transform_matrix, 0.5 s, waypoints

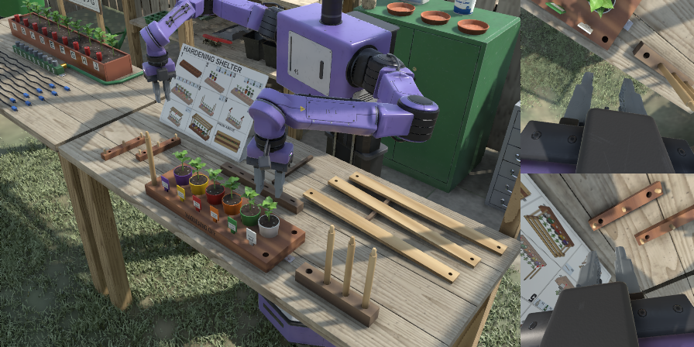R 467 -338 190, 0 1 -100, 98 -18 0, 22. L 530 345 257, 1 0 -100, -57 82 -1, 36. Base. Camera 1118 1136 1008, -47 -66 -58, -81 58 -1
right matrix: 0.176 0.984 0.002 0.467 0.984 -0.176 0.008 -0.338 0.008 0.000 -1.000 0.190; gripper: 0.022
left matrix: -0.818 -0.575 0.009 0.530 -0.575 0.818 -0.004 0.345 -0.005 -0.009 -1.000 0.257; gripper: 0.036
base: 0.000 0.000 0.000

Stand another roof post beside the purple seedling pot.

right matrix: 0.175 0.985 -0.003 0.439 0.985 -0.175 0.004 -0.400 0.003 -0.004 -1.000 0.184
left matrix: -0.818 -0.575 0.001 0.468 -0.575 0.818 0.001 0.498 -0.001 0.000 -1.000 0.249
